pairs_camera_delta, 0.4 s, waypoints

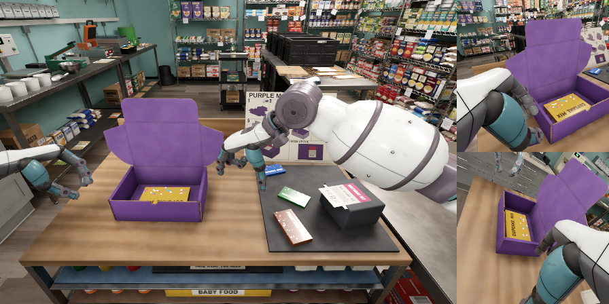R 32 68 609, -1 84 54, -86 -28 42, 74, tips 21 -7 153, 21 120 154, 8 55 93. L -383 87 572, 52 70 49, -19 65 -73, 25, tips 21 -35 153, 29 -81 154, 6 -81 155. Base. Head 0 31. Camera 514, 0 -85 -52

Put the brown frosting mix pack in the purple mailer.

R: position x=+52 y=+16 z=-21 rotation rx=-0.5 ry=-16.9 rz=-10.4 grip=-19 thumb thumb_x=+0 thumb_y=+12 thumb_z=+0 index index_x=+0 index_y=-12 index_z=+0 middle middle_x=+0 middle_y=+0 middle_z=+0 | L: position x=+1 y=+0 z=+0 rotation rx=+0.0 ry=+0.0 rz=+0.1 grip=+1 thumb thumb_x=+0 thumb_y=-1 thumb_z=-1 index index_x=+0 index_y=+0 index_z=+0 middle middle_x=+0 middle_y=+0 middle_z=+0 | base forward=+0 left=+0 turn_left=+0.0
